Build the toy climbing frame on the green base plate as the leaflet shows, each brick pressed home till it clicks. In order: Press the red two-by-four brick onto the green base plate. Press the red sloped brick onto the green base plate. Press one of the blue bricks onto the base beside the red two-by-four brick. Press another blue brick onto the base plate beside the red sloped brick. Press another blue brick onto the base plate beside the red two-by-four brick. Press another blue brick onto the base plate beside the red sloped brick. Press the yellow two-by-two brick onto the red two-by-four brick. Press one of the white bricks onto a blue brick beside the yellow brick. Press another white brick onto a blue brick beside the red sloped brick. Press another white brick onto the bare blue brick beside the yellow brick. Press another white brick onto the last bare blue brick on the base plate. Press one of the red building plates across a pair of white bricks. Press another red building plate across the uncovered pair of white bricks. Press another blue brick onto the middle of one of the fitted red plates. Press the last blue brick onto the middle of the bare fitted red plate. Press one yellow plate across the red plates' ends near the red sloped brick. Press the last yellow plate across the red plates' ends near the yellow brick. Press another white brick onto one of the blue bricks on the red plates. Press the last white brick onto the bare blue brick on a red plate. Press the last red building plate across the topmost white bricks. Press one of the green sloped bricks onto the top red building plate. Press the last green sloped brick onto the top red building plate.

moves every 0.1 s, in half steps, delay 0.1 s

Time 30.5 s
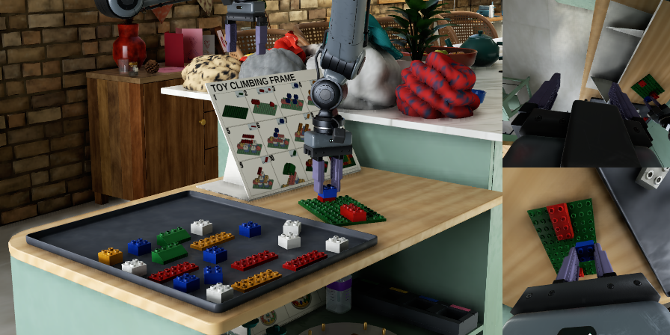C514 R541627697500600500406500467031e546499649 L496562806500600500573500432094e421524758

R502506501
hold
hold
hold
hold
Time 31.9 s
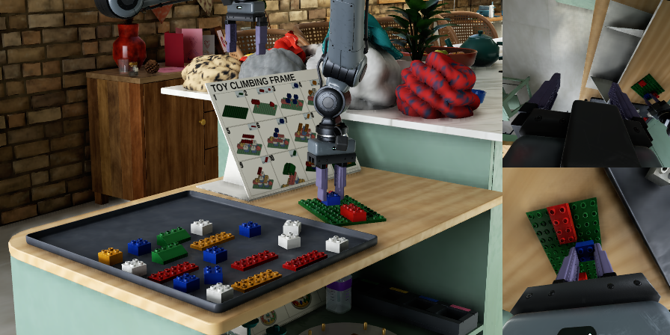C514 R542632697500600499405500468031e543502652 L496562806500600500573500432094e421524758

R499516497
R500512500
R500508500
R500506500
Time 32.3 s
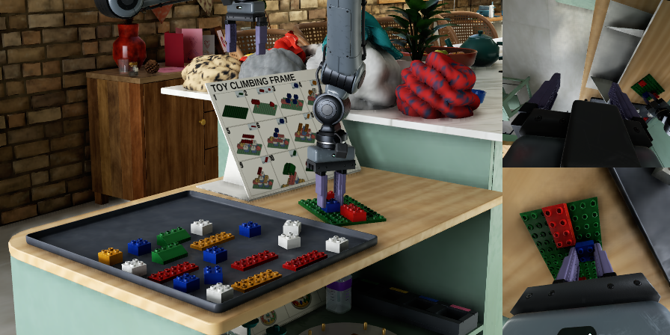C514 R542635697500600499405500468031e542504653 L496562806500600500573500432094e421524758

R500508500
R498512499
R498516499
R498518499
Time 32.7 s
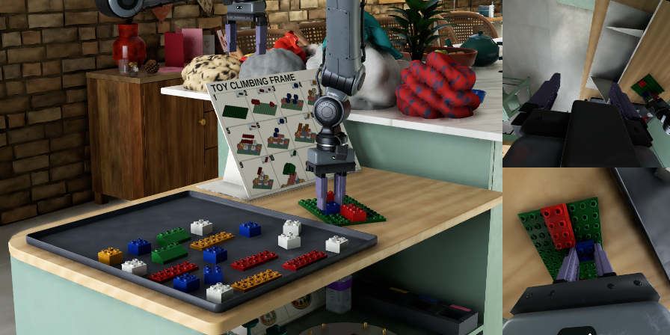C514 R542636697500600499405500468031e541505654 L496562806500600500573500432094e421523758

hold
hold
R498508499
R500502500
Re502496504
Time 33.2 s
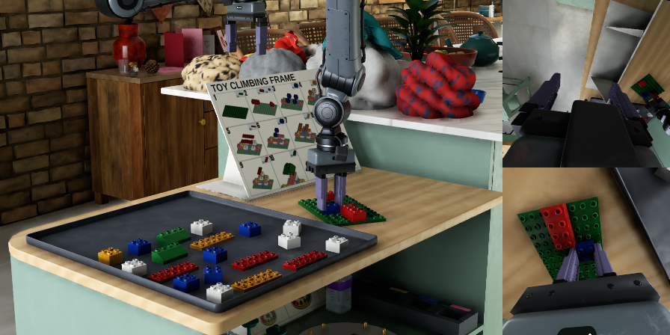C514 R542636697500600499405500468031e541505654 L496562806500600500573500432094e421524758

hold
hold
hold
R500500500500500500518
hold
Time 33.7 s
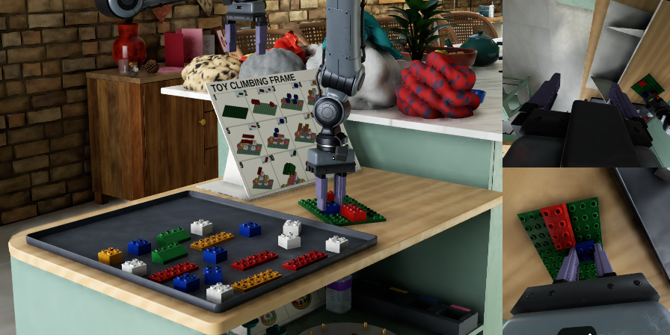C514 R542636697500600499405500468031e542504655 L496562806500600500573500432094e421524758

hold
hold
hold
hold
R500498500
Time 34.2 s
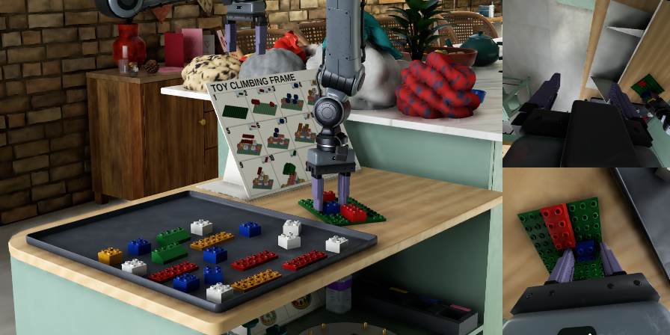C514 R542636697500600499405500468049e541504654 L496562806500600500573500432094e421524758

R500486500
R497474498
R476468479500494500500
R450468456500486500500
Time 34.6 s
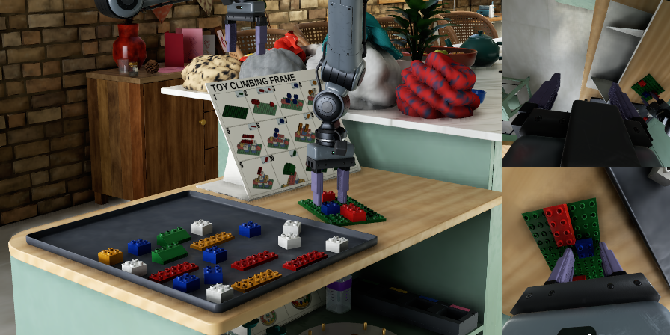C514 R540631695500600500406500466049e544501650 L496562806500600500574500432094e421524758

R433476443500482500500
R427484441502482501500e507482454
R423490439502480501500
R426494438500480500500
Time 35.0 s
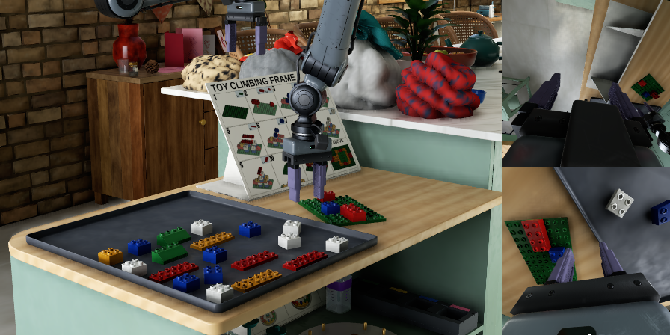C514 R524627682500600500412500453049e546497639 L496562806500600500574500432094e421523758

R424498437500480500500
R424502437500480500500
R424506437500482500500e490506479
R429508440500482500500e489510488
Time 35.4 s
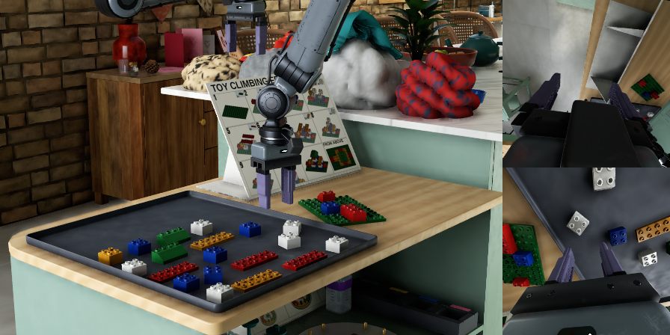C514 R507627668500600500420500440049e544498632 L496562806500600500573500432094e421523758

R444514455500484500500
R462520470500490500500
R483516486
R497508498
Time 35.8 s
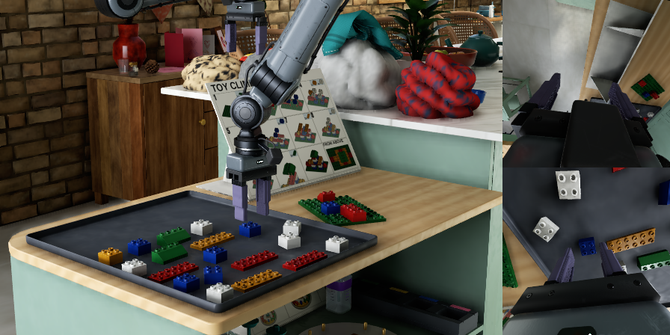C514 R498630660500600500425500434049e541501632 L496562806500600500573500432094e421523758

hold
R500502500
hold
R500500500
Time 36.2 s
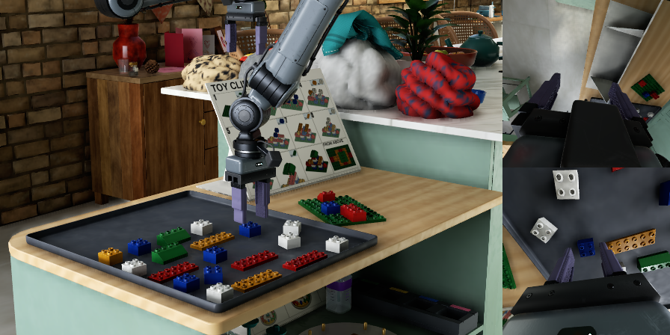C514 R498631660500600500425500434049e541502632 L496562806500600500573500432094e421523758

hold
R500506500
R498514499
R498520499
R500524500
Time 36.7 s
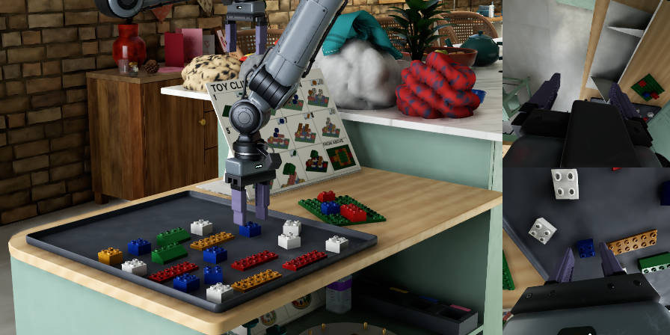C514 R498633660500600500425500434049e539503633 L496562806500600500573500432094e421523758

R499520502
R500512500
hold
hold
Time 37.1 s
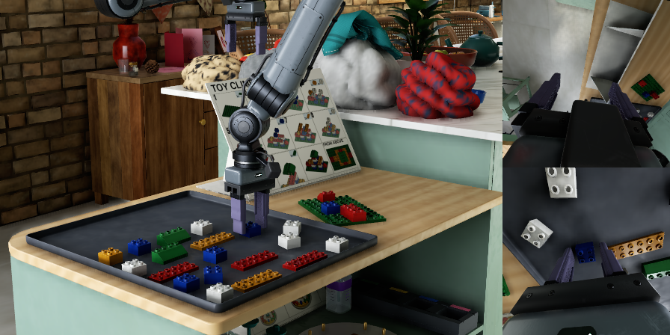C514 R498637660500600500425500434049e538505634 L496562806500600500573500432094e421523758

R499500502
hold
R500500500500500500472
hold
hold
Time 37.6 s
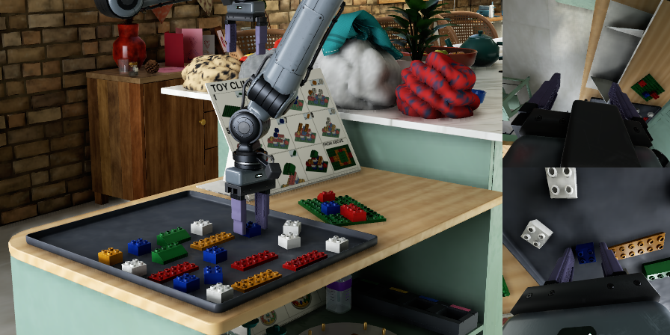C514 R498637660500600500425500434049e538505634 L496562806500600500573500432094e421523758

hold
hold
hold
R500498500
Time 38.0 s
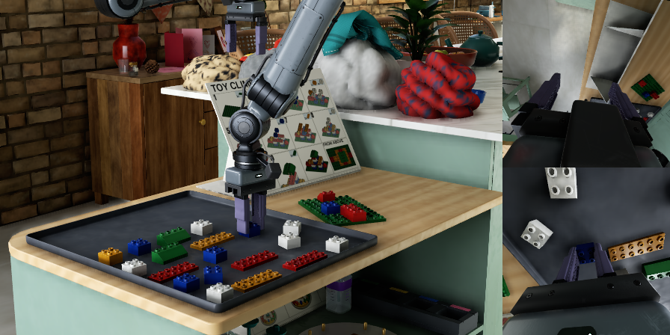C514 R498637660500600500425500434031e538505634 L496562806500600500573500432094e421523758

R500486500
R502472504
R517460518500506500500
R532456538500510500500
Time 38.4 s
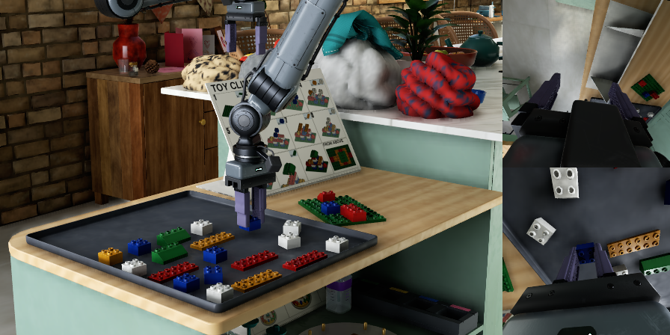C514 R499631662500600500424500435031e541502632 L496562806500600500573500432094e421523758

R546466560500514500500e522478517
R555480573499516502500
R558488578499516502500
R560494576500518500500
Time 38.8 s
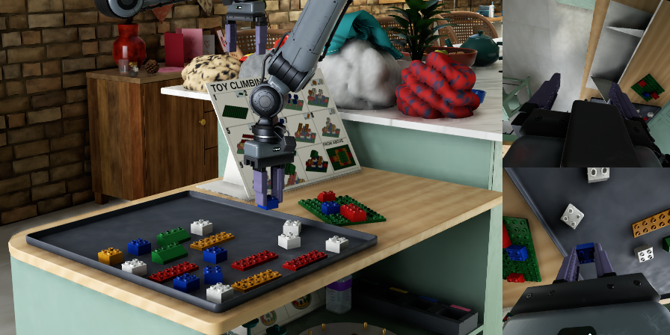C514 R511626677500600500417500444031e544499637 L496562806500600500574500432094e421523758

R561496577500518500500
R560496576500516500500e504504548
R560498579500518500500e503504553
R560502576500518500500e498508554
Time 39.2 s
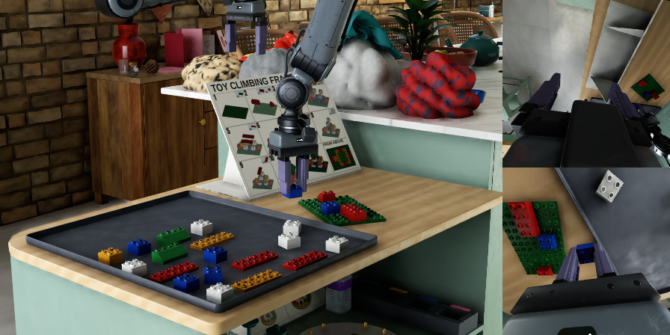C514 R525625694500600500410500457031e545499647 L496562806500600500573500432094e421523758

R558504575500516500500e495510554
R554506570500516500500e491512557
R540514551500512500500
R525518531501506498500
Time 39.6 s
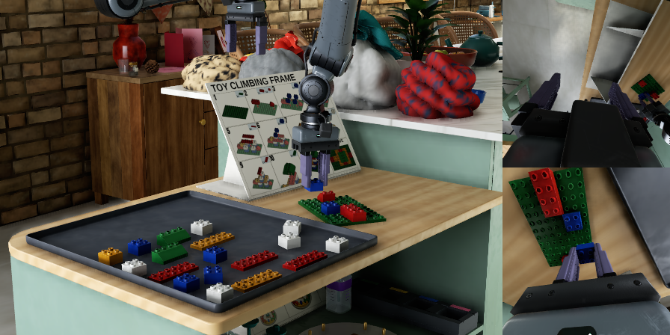C514 R535626708499600500406499467031e544501656 L496562806500600500573500432094e421523758

R509516511
R502510504
hold
hold
